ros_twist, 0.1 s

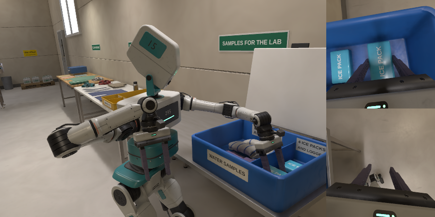R 309 -313 212, 18 -11 -98, -54 -84 0, 69. L 637 118 72, 32 -13 -94, -39 -92 0, 85. Base. Camera 799 -906 687, -58 77 -28, 81 58 -7

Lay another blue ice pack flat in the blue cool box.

right_twist: {linear: {x: 0.000, y: 0.000, z: 0.000}, angular: {x: 0.00, y: 0.00, z: 0.00}}
right_gripper: {position: 0.069}
left_twist: {linear: {x: 0.002, y: -0.001, z: -0.065}, angular: {x: 0.00, y: 0.00, z: 0.00}}
left_gripper: {position: 0.077}
cmd_vel: {linear: {x: 0.000, y: 0.000}, angular: {z: 0.00}}
